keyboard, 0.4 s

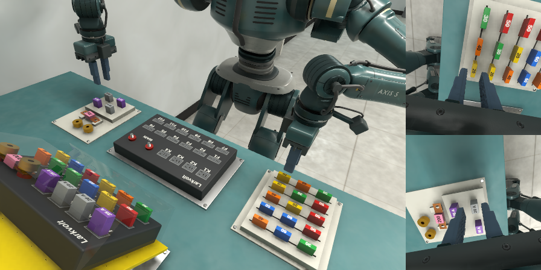R -293 373 741, 0 100 0, 51 0 86, 28. L 226 386 410, 0 100 0, -57 0 -82, 22. Base. Camera 1265, 4 61 79, 100 -7 0

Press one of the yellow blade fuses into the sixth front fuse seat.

R> a4 f4 w5 e2 L> a1 f7 w1 q2
